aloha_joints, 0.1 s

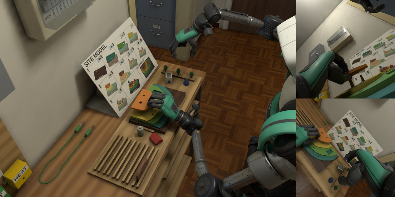R joints 74 61 -48 113 71 -81 25, 523 -213 215, -1 0 -100, 94 35 -1, 60, tips 15 9 124, 24 84 126, 6 85 125, -10 40 66, -22 39 60. L joints 45 22 -75 90 -80 -73 108, 590 9 112, 98 2 -17, -17 0 -99, 2, tips 15 -21 126, 20 -38 109, 5 -39 107, -10 -40 107, -22 -38 94. Torso joints 230. Base. Camera 190 780 973, 33 -63 -70, -90 -43 -4
[0.786, 0.380, -1.309, 1.575, -1.395, -1.270, 1.886, 0.02, 0.015, -0.021, 0.126, 0.020, -0.038, 0.109, 0.005, -0.039, 0.107, -0.010, -0.040, 0.107, -0.022, -0.038, 0.094, 1.297, 1.060, -0.837, 1.975, 1.244, -1.409, 0.437, 0.63, 0.015, 0.009, 0.124, 0.024, 0.084, 0.126, 0.006, 0.085, 0.125, -0.010, 0.040, 0.066, -0.022, 0.039, 0.060, 0.230, 0.000, 0.000, 0.000]

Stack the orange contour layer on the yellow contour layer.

[0.793, 0.397, -1.323, 1.589, -1.365, -1.264, 1.880, 0.00, 0.016, -0.042, 0.122, 0.020, -0.029, 0.102, 0.006, -0.034, 0.103, -0.010, -0.040, 0.107, -0.019, -0.038, 0.094, 1.295, 1.060, -0.837, 1.975, 1.243, -1.407, 0.437, 0.63, 0.014, 0.009, 0.124, 0.024, 0.084, 0.126, 0.006, 0.085, 0.125, -0.010, 0.040, 0.066, -0.021, 0.039, 0.060, 0.231, 0.000, 0.000, 0.000]
